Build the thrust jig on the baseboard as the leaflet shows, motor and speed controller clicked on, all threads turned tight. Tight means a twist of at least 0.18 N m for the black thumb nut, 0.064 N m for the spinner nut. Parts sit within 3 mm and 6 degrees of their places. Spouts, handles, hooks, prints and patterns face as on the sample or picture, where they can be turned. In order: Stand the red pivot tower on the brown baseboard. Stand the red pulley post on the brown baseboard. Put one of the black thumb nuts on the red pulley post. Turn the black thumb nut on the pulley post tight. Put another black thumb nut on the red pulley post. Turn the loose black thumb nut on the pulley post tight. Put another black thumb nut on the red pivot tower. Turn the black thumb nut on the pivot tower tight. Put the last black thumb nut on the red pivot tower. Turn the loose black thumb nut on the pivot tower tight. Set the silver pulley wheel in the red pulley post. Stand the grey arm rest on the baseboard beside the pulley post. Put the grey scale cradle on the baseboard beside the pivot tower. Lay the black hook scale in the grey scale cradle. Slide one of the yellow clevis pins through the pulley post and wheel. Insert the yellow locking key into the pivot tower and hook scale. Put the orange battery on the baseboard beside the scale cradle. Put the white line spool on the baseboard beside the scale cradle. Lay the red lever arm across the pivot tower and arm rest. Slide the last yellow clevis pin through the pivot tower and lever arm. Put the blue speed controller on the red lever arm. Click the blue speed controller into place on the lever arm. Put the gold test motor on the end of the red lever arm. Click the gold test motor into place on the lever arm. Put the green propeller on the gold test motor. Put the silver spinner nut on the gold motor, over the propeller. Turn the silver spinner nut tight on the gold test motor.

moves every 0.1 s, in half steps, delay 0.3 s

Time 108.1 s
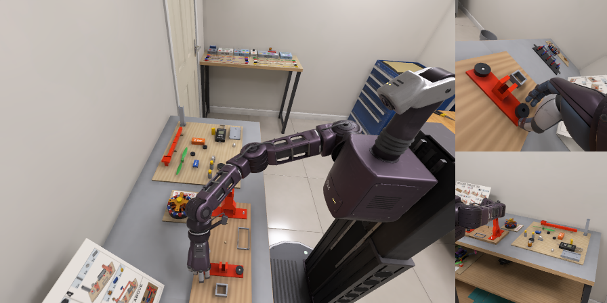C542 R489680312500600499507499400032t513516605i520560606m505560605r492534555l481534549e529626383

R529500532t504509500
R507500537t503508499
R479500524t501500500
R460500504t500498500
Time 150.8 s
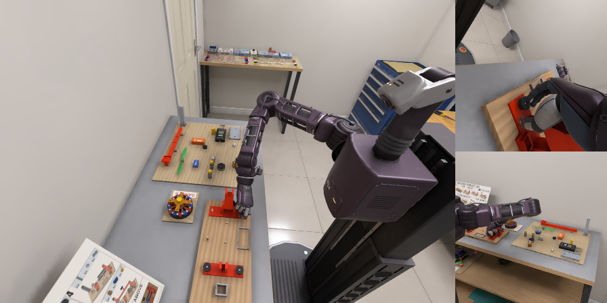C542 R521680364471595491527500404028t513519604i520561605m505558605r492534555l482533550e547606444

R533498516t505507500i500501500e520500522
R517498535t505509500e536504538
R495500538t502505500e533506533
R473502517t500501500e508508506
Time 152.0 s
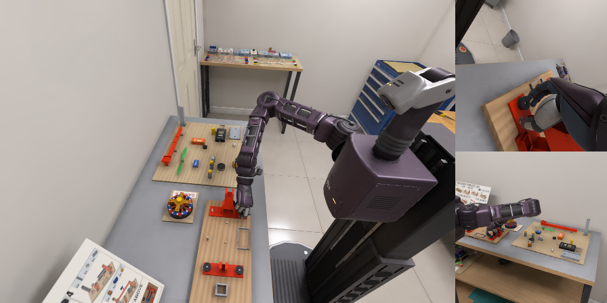C542 R521680364471595491527500404028t513519605i520561605m505558605r492534555l482533550e547607444

R533498515t504507499
R517498535t505509499
R495500538t502505500e530500528
R473500517t500500501e511508510
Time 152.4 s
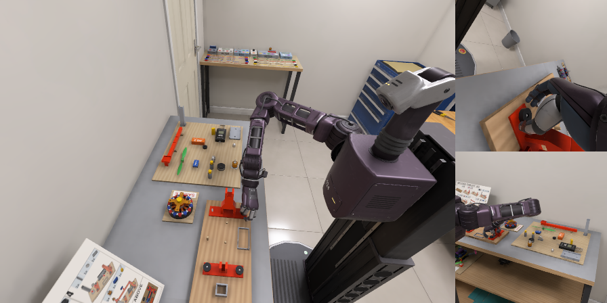C542 R526680363470595491527500404034t509513605i520559605m505559605r492534555l482533550e547607444

R459500494e489508490
R449500486t499498500m499495499e478504479
R464502478m499492499e475498475
R491502465i499495500m499493499
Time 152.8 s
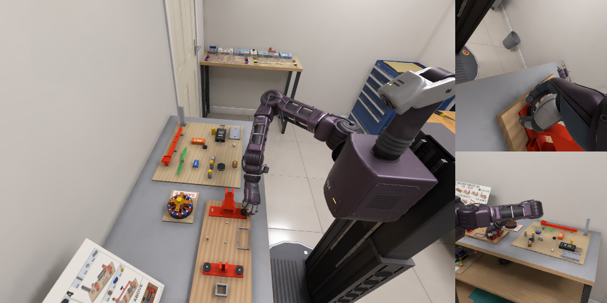C542 R527680368470595491528500404029t513521604i520560605m506564606r492534555l482533550e552607449

R518500465i499494500m500499500
R532500482
R535500499i500499500
R538500505t503504500i500501500m500501500
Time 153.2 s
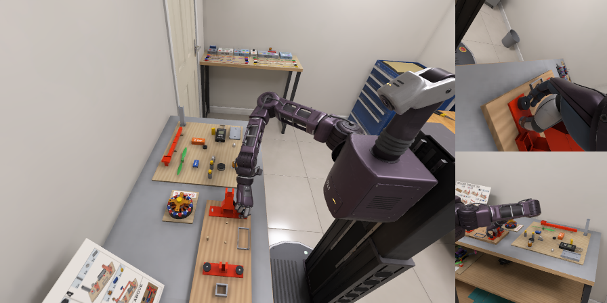C542 R521680364470595491527500404028t513519604i520561605m505558605r492534555l482533550e547607444

R533498515t505507500i500501500
R519498534t505508500
R495500538
R473500517t500501500
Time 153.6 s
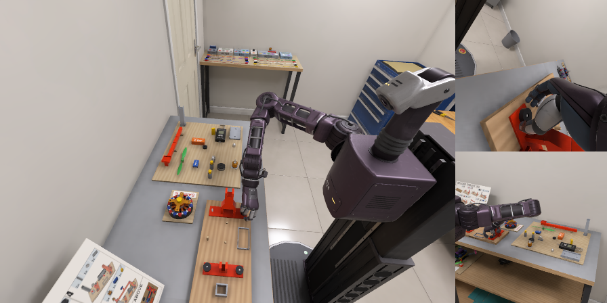C542 R526680363470595491527500404033t509513605i520559605m505559605r492534555l482533550e547608445

R468500498t499499500e486494487
R475500492e487494489
Rm499493499
Rm499492499
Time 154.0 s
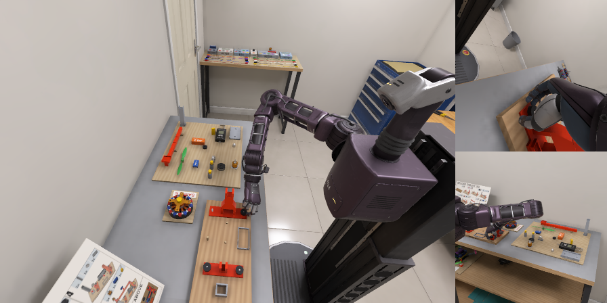C542 R527680369471595491528500404028t514521605i520560605m506563606r492534555l482533550e551607448

Ri500498500m499491498
R492500500m499490498
R477502498m500489497
R467502492i499497500m500488497
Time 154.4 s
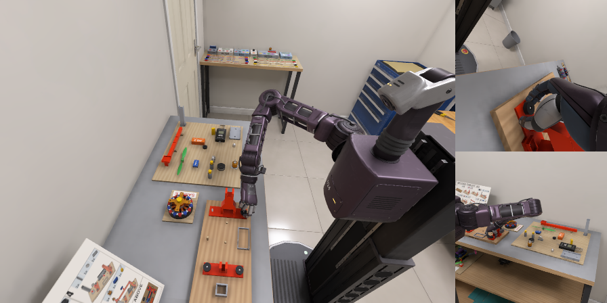C542 R524680367470595491528500404031t513520605i520561606m506565606r492534555l482533550e550606447

R481502474i499494499m500489497
R507500461m500493498
R526500471i499493499m500503501e484492485
R532498490i499500500m500506502e501496504
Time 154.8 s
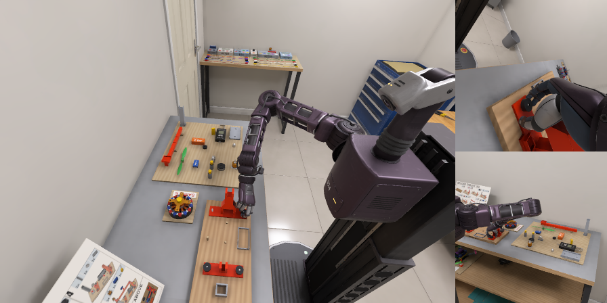C542 R522680367470595491528500404030t513519605i521565606m505559605r492534555l482533550e548606446

R536500503i500502500e512500514
R537500507t504505499m500504500e515504517
R527498524t505507499m500502500e526502529
R510498539t504507499e539506540
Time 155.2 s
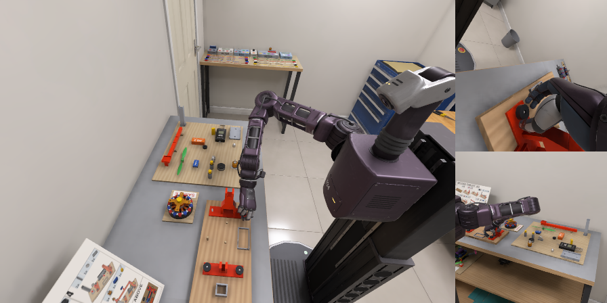C542 R524680362470595492527500404029t509515605i520557605m505556605r492534555l482533550e545605443

R485500531t501502500
R467502506t499500500
R451500487t499499500
R450500482t499499500m499494499
